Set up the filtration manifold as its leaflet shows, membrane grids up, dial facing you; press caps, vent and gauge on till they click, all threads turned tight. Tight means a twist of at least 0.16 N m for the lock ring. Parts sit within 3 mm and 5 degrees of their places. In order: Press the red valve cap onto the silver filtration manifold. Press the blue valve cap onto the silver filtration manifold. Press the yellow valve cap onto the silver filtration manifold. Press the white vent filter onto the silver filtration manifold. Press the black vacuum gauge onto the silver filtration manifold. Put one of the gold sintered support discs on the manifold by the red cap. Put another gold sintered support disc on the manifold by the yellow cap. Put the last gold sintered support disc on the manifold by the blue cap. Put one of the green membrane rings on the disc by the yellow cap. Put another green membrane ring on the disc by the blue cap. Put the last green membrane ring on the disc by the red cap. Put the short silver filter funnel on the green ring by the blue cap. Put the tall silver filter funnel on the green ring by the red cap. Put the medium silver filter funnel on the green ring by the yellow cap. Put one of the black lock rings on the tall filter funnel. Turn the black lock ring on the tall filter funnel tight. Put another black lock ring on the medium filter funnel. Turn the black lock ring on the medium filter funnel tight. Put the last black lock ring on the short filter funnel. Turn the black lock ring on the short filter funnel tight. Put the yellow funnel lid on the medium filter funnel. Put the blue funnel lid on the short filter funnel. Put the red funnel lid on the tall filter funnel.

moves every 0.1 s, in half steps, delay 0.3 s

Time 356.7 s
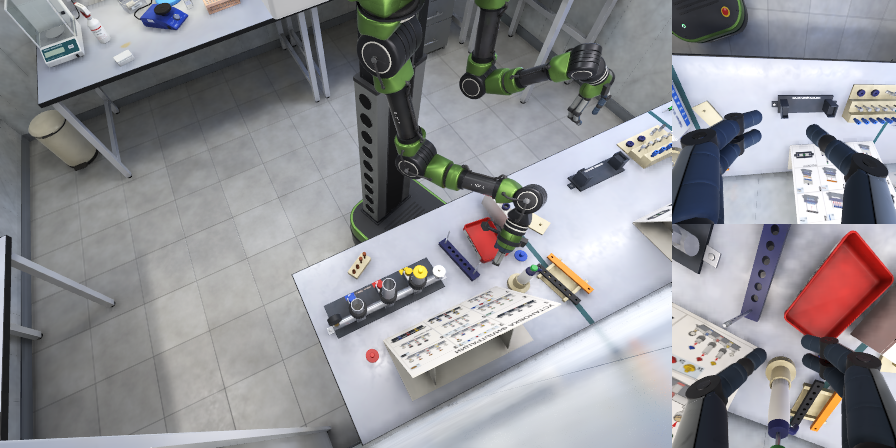C560 R600776369500600500549500587038t500472645i512527647m488527646e537731433 L678737471517598489592488537049t500533645i512468647m488468646e601735519

R571522523
R594530530500498500500
R607538535 L500500502
R609544536
R593548532500498498500
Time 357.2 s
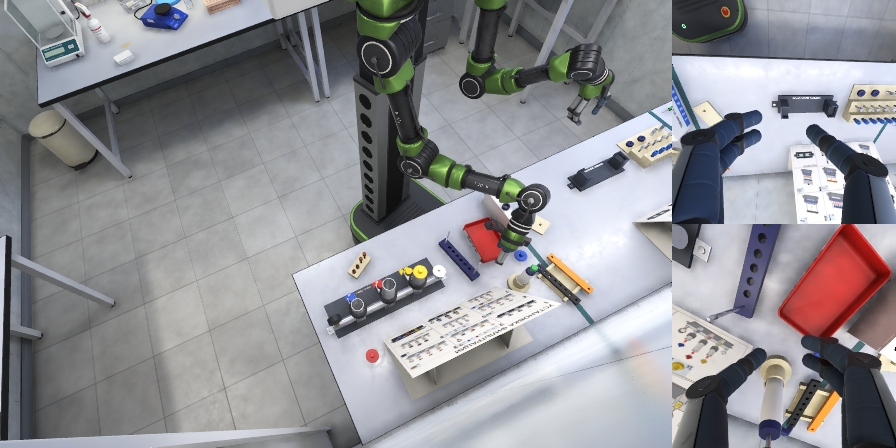C560 R604778371500600500549500587038t500472645i512527647m488527646e540730432 L678737472517598489592488537049t500533645i512468647m488468646e601735519

R574552526
R547548518500498498500
R527540510500498498500
hold
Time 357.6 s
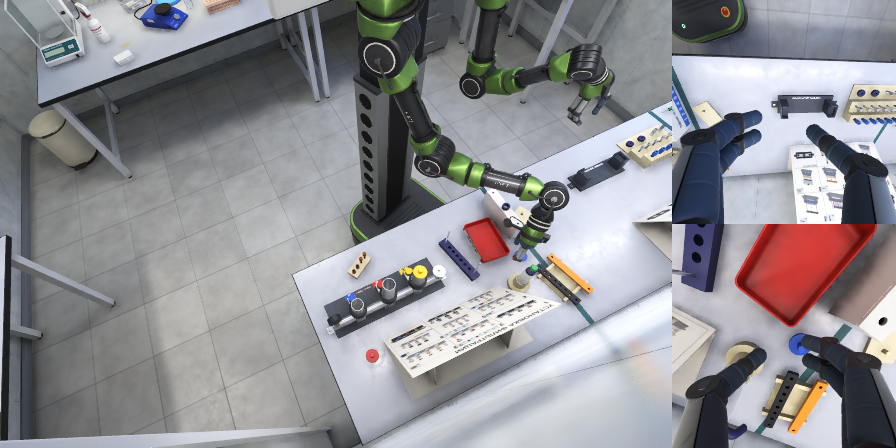C560 R621785376499600500548500588038t500472645i512527647m488527646e552725430 L678737472517598489592488537049t500533645i512468647m488468646e601735519

R502512502
hold
hold
R498500502
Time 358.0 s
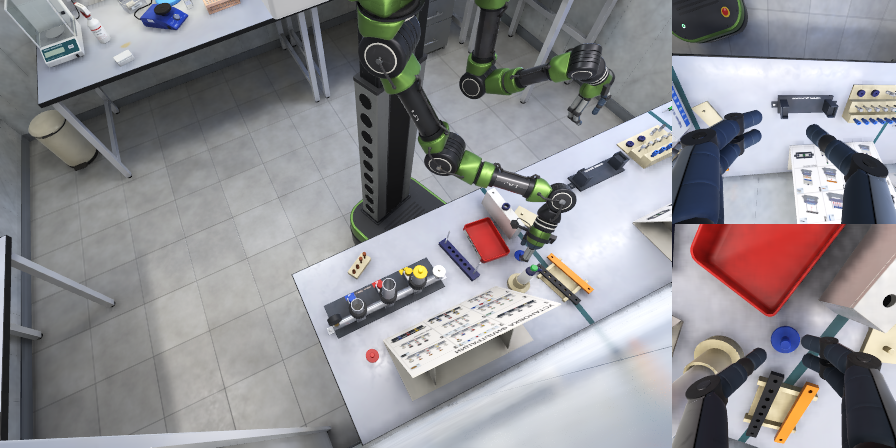C560 R627792378500600500547500588038t500472645i512527647m488527646e558723429 L678737472517598489592488537049t500533645i512468647m488468646e600735519

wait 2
R497514497t500505500i500495500m500496500
R495526495
R495532493t500505500i500495500m500496500
R497526495t500505500i500495500m500496500
